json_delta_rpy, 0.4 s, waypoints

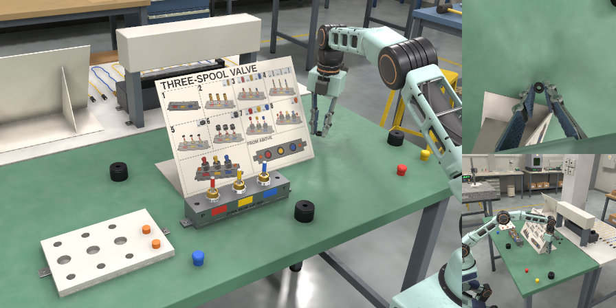R 667 -147 56, 1 0 -100, -87 -50 -1, 22. Base. Camera -267 750 695, 73 -46 -50, -52 -85 2

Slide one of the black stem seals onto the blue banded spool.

{"arm": {"position": {"x": -16.0, "y": 31.6, "z": 89.0}, "rotation": {"roll": -0.2, "pitch": 0.3, "yaw": 6.2}, "grip": 0.13}}
